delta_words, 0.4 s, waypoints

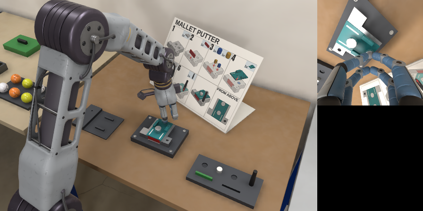R 29 768 799, 14 99 3, -18 0 98, 6, tips 18 -10 146, 18 12 146, -18 5 144, -18 -6 144. Base. Camera 842, -1 67 74, 100 1 0

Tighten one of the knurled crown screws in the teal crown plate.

R left 4 down 2 near 16 cw 54 close 6t501502499i500495498m500502501r500498501 B500499500
